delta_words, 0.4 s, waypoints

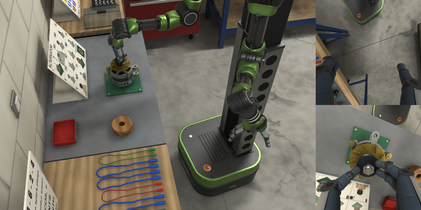R -239 1247 1409, 3 100 -4, 55 -5 -83, 34, tips 0 -27 146, 12 24 147, -12 24 146. L 340 1183 814, 0 100 0, 96 0 -28, 126, tips 0 75 145, 12 -74 147, -12 -74 147. Base. Camera 1439, -2 76 65, 100 3 0

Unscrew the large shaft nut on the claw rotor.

R left 1 up 1 away 1 tipaway 1 cw 36 close 8t500502499i500495500m500495500 L right 0 B500500500
